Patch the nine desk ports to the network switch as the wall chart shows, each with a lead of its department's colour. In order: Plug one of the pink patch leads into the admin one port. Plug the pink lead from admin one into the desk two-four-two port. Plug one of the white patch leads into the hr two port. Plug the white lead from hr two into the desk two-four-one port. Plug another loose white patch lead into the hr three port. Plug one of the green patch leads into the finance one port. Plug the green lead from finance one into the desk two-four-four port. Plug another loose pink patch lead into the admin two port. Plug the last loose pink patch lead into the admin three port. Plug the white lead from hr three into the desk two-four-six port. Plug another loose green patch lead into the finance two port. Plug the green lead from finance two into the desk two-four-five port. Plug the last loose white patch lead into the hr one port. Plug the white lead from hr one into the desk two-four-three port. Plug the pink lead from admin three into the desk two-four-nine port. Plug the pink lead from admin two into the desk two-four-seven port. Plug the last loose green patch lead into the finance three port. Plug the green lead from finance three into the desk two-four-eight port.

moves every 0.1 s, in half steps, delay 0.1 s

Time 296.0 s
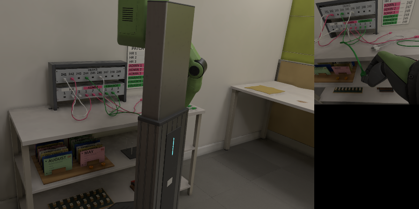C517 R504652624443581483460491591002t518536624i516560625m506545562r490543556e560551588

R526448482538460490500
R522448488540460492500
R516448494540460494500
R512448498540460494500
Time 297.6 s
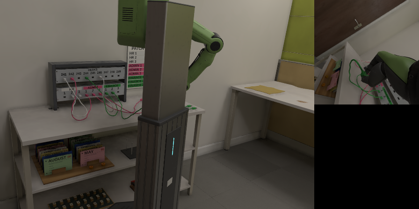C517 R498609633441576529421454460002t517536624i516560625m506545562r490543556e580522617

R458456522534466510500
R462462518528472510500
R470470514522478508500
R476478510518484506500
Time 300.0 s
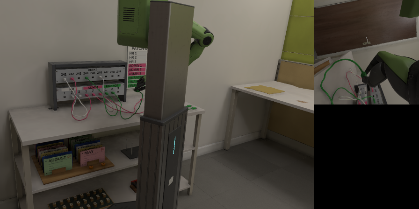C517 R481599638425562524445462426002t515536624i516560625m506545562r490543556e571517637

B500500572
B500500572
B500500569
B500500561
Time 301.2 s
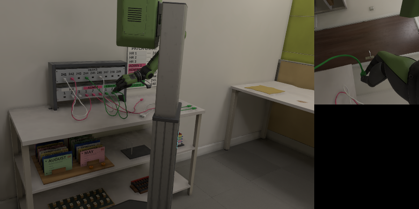C517 R452599627422562497474462411001t519536624i516560625m506545562r490543556e535517658

hold
R486496522495494498500
R470490546490488493500
R454484567488484488500
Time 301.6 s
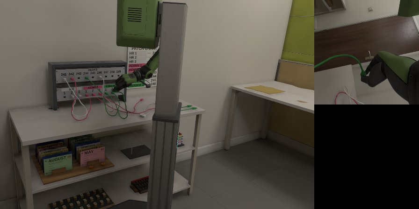C517 R450598630423563493476460411001t519536624i516560625m506545562r490543556e533517660

R444480580488486483500
R434476591490492473500t500532484i507467482
R428476595495500467500
R424480595504512462500
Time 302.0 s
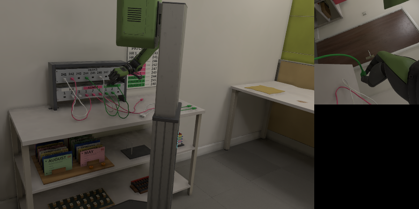C517 R437594649437576481475458413002t518536624i516560625m506545562r490543556e512508674

R423486590511524461500
R431500565519530469500
R445512539525532479500
R460518515529532485500
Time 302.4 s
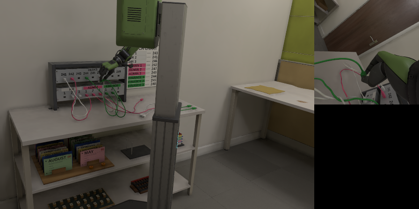C517 R424593664453588498453473416002t518536624i516560625m506545562r490543556e502501678

R473516501530530487500
R482512496531526490500
R490508498531524490500t500531485
R496502498531526490500
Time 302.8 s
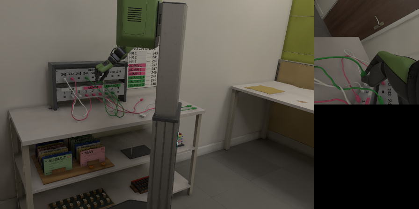C517 R419596666464590526435496424002t518536624i516560625m506545562r490543556e499499679

R502494501530526492500
R505484509532528493500
R502476525528530495500
R478480558514532508500
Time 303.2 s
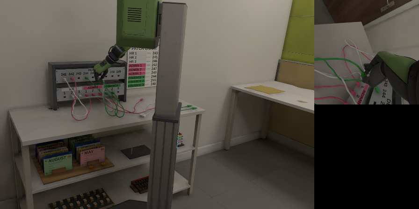C517 R420593669479582554420517442002t514536624i516560625m506545562r490543556e497498680

R456490587499528522500
R452506595490516531500t506532485
R462516579489504534500
R476522553490496531500
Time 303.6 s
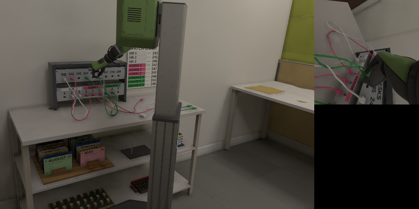C517 R412593685473580554412502453002t513536624i516560625m506545562r490543556e502505678

R487520529494490523500
R493514515497490516500
R498508510497494512500
R499504506
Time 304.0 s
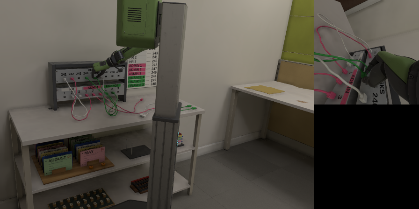C517 R409596691458577549415487448002t514536624i516560625m506545562r490543556e508519672

hold
hold
hold
hold
R498500499500498500500
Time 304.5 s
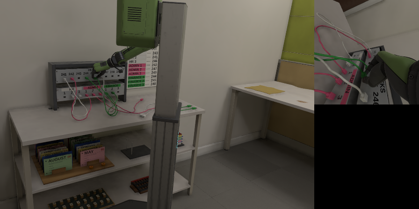C517 R409596692457576548416485448002t514536624i516560625m506545562r490543556e508521671

hold
R500500500
Rt507532484
hold
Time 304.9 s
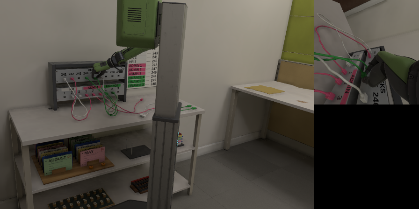C517 R409596692456576547416485447002t514535624i516560625m506545562r490543556e508520671

hold
hold
hold
hold
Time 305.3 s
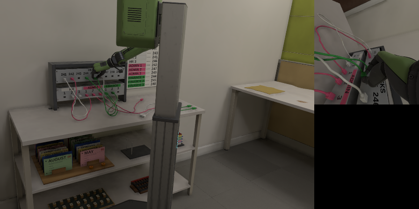C517 R409596692456576547416485447002t515535624i516560625m506545562r490543556e508520671

R500498500
hold
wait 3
R498502499512500497500
R497502501521500497500
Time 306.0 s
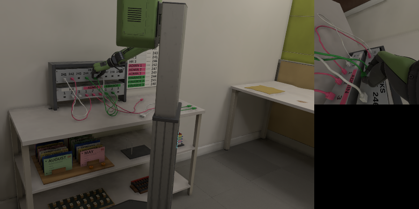C517 R409596692456576547416485447002t515535624i516560625m506545562r490543556e508520671

R495500502517500497500
R496498505
R498500505502502501500
R497500507501502503500
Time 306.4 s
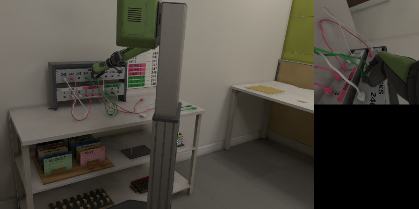C517 R408596693458572556416492446002t515535624i516560625m506545562r490543556e508522670

R495502506
R495500506503500503500
R494500508503502503500
R497500507
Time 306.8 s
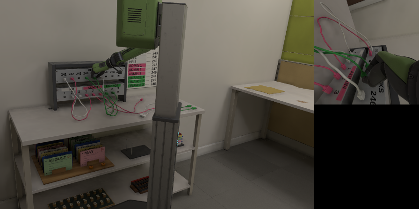C517 R407597694457570557416491447002t515535624i516560625m506545562r490543556e508524670

R498500505501500503500
R498500505
R500502504500500500500
hold
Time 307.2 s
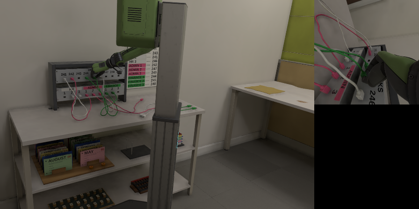C517 R407596695456569557416490447002t516535624i516560625m506545562r490543556e508525669

R500500504
hold
hold
hold
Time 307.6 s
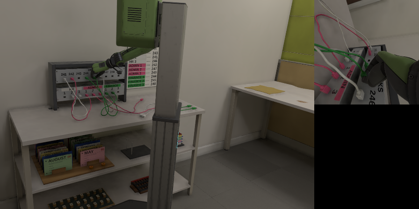C517 R407596695456569557416490447002t516535624i516560625m506545562r490543556e508525669

hold
R498502510502502501500
R494502517503502503500
R494502522503504503500
R493504525505504504500
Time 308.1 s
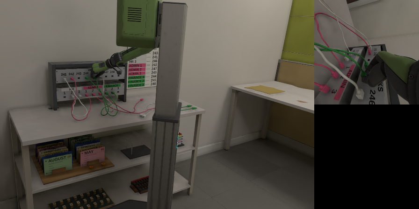C517 R406596696455568558416489447002t517536624i516560625m506545562r490543556e508526668

R490504531505504504500
R491504533505504504500t502533484i506468483
R493504530
hold
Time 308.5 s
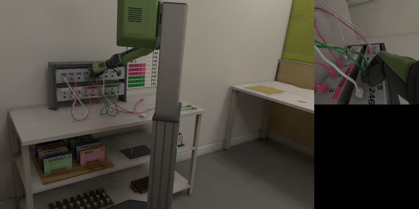C517 R405596698454566560415488448001t518536624i516560625m506545562r490543556e507529667

R495504526
hold
R496504523t501525489i504474488
R498504510500500496500t500509497i501491497
R502502496498500495500t500499500i500501500
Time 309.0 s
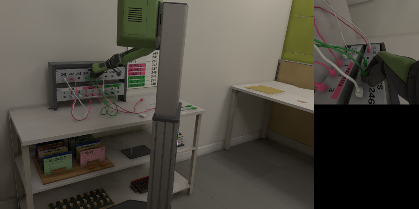C517 R406596698454566560415489448002t518536624i517561625m506545562r490543556e507529667

R501502494497500497500t500498500i500502500
Rt501497500i500503500
R502500496500500500500t501497500i500504500
Rt499494500i499503500m500499505r500498504
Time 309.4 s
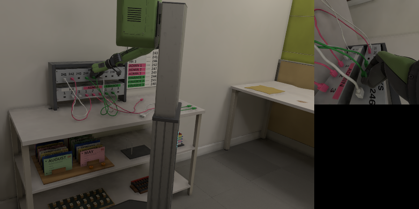C517 R406597697456567559415489448008t518532624i516564625m506545562r490543556e507528668

Rt498496500m500499506r500497506
R500498500499500497500t498494500i499503500m500500506r500498507
R508488493498500490500t498496500i499503500m500500504r500500506
R514476480497500483500m500501504r500500504
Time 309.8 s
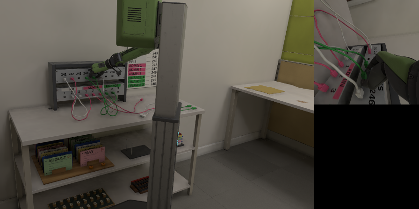C517 R406596696457569559415491448016t516525624i515568625m506544569r490540563e508525669

R518468466498504475500m500501503
R519468458499508473500m500500502r500500501
R515474458494506475500m500500502
R510484465485502480500
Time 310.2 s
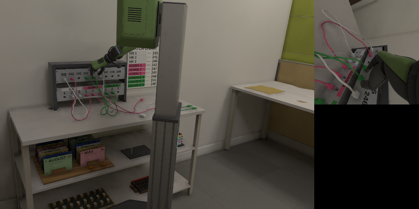C517 R411590689472576558413505451017t515524624i515569625m506544572r490540566e502506677

R505498476472496485500m500500502
R506508487458492490500
R516512499452494489500
R531512505451498486500
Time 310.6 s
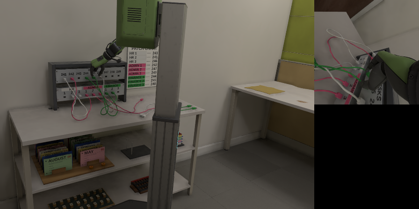C517 R413591685478591535415500447017t515524624i515569625m507544574r490540566e492493681

R545512512451504482500
R555510519451510482500
R567510526454516481500
R581510530456522482500
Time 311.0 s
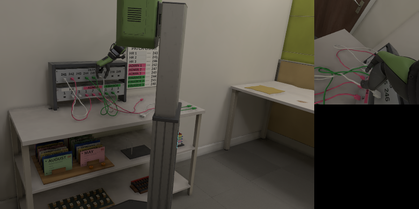C517 R424594687491600502411493454017t515524624i515569625m507544574r490540566e490492681

R593512536457528483500
R602514536463532485500
R610518533466534487500
R615522528470534489500
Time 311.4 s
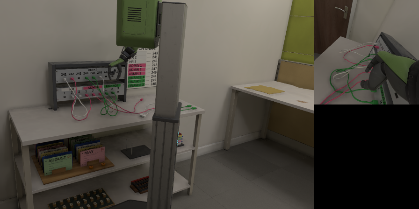C517 R443597693499597478404493474017t515524624i515569625m507544574r490540566e496496680

R614526524474534490500
R613528517477536492500
R616530507479536493500
R616530500481534493500
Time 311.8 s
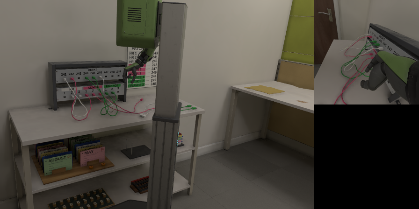C517 R467602696496592460400496501017t515524624i515569625m507544574r490540566e509504676

R604528495485530493500
R586524489489526495500
R565520488491518496500
R546514490495514498500
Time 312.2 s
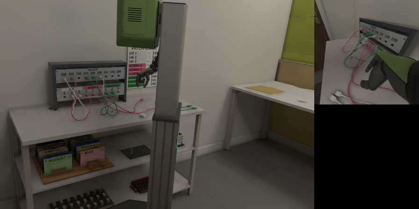C517 R489608694489587452403501524017t515524624i515569625m507544574r490540566e522513668

R525508494496508498500
hold
hold
hold
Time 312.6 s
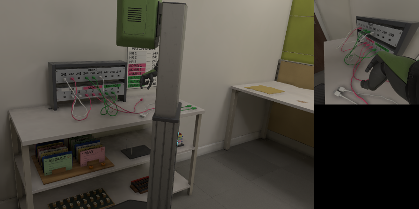C517 R492609694488586451404502527017t515524624i515569625m507544574r490540566e524514667

hold
B499500501
B495500506
B485500517
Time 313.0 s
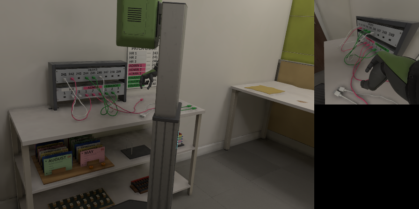C517 R492609694489586451404503527017t515524624i515569625m507544574r490540566e524514667

B474499531
R503498499 B463499544
B454498553
B446497562
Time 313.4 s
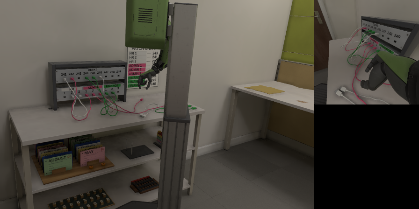C517 R490609691493586450402503517017t515524624i515569625m507544574r490540566e524514668

R500500500 B439496571
B434496575
R500500500 B432495577
B431495579
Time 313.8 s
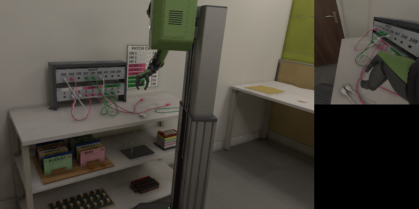C517 R487609685505586450400503494017t515524624i515569625m507544574r490540566e525514671

B432495578
B435495573
B440496569
B446497560
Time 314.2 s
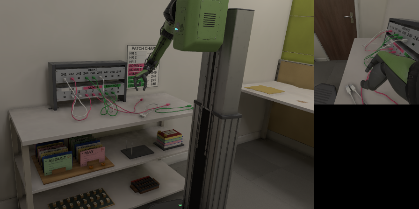C517 R485609679515586452404502474017t515524624i515569625m507544574r490540566e526514673

B454497552
B463498543
R499500498 B473498531
B483499517
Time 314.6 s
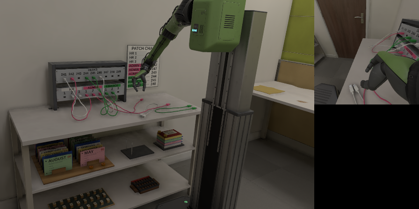C517 R485609675522586454408502460017t515524624i515569625m507544574r490540566e526514674

R500500500
hold
hold
hold
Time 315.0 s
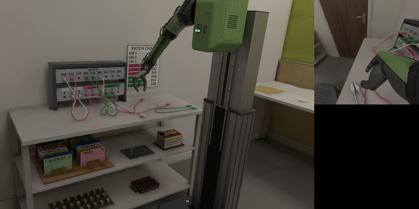C517 R486609675523586455409503459017t515524624i515569625m507544574r490540566e527514675

hold
hold
hold
R500500500
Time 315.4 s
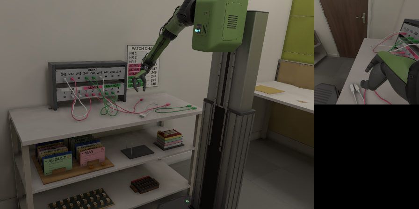C517 R486609675523586455409503458017t515524624i515569625m507544574r490540566e526514675

hold
hold
R505514502498510501500 B500500500
R510528507498522501500
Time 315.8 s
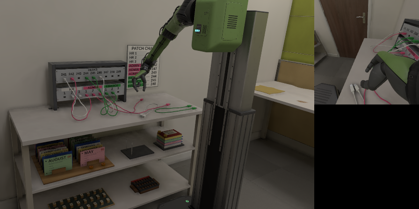C517 R485609675523586455409502459017t515524624i515569625m507544574r490540566e526514675

R516544510496534500500
R518554509496540500500
R522564510496544500500
R521570508496544497500
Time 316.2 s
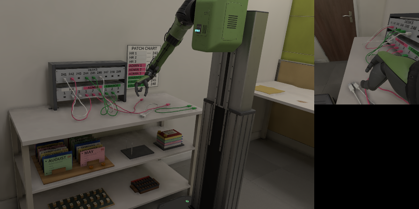C517 R489620677508584447401501487017t515524624i515569625m507544574r490540566e536526671

R518570496498540496500
R511564486501530497500
R505550482504518498500
R500534482504510498500
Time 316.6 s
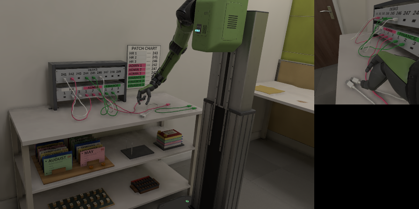C517 R491633675498584446400503509017t515524624i515569625m507544574r490540566e540535667

R499518489
hold
hold
R498500501500500500500
hold
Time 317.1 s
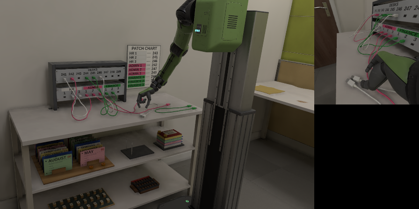C517 R491636674497585447401504512017t515524624i515569625m507544574r490540566e541538665

hold
R498512492503502501500t500502500i500498500
R495524485504504503500t500506499i501493498m500500499
R491530480504506503500t500502500i500498500m499500500
R492528484505506502500t500507499i501493499m500500499r500500499
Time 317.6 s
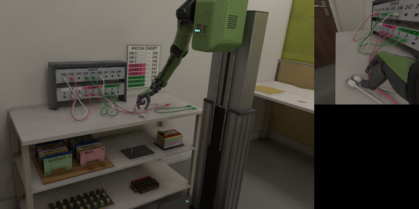C517 R490639672494586448401502514012t515527623i516565624m507544574r490540566e542539663

R495524489507504501500t500498501i500502501m500500501r500500501
R500522496509502500500t500506499i500494499m500500499r500500499
R501518497509500500500t500497501i499504501m500500501r500500501
R500512500
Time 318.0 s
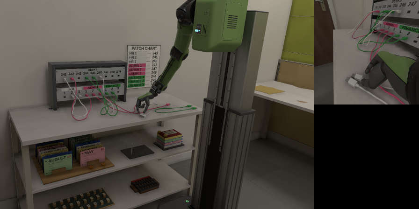C517 R489644670493588453401501517008t515531623i516563625m506544573r490540566e542543660

R500508500504500500500
R500506500t500498500
hold
Rt500498500i500501500
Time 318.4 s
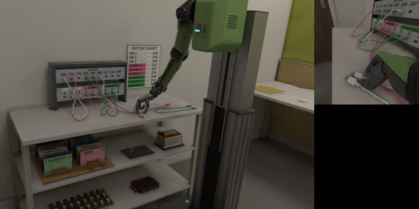C517 R489646670492589456401500517014t515527624i515567626m506544574r490540566e542544659

R500500496
R502500490497500499500i500501500
R501500488496500500500
R500500487
R500500485
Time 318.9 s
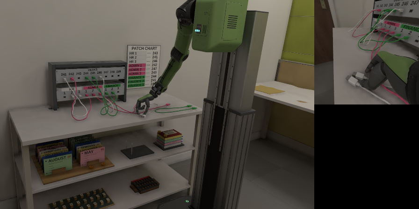C517 R489646668493589454401500517015t515525624i515568626m506544574r490540566e542544659

R500500487497500499500
R500500491
R498498492498500501500
R500498496
